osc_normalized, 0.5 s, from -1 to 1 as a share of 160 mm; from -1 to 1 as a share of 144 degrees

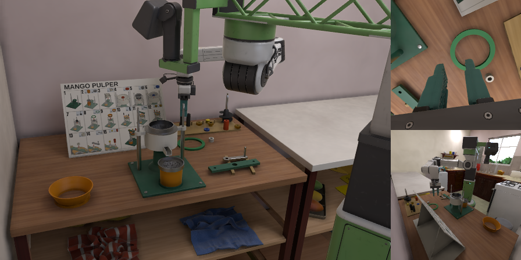R 716 -204 167, 0 1 -100, 62 -78 -1, 28. Base. Camera -175 910 703, 55 -74 -40, -79 -61 4

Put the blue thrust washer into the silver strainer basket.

[0.088, -0.679, -0.234, 0.000, 0.001, 0.000, 0.25, 0.000, 0.000, 0.000]
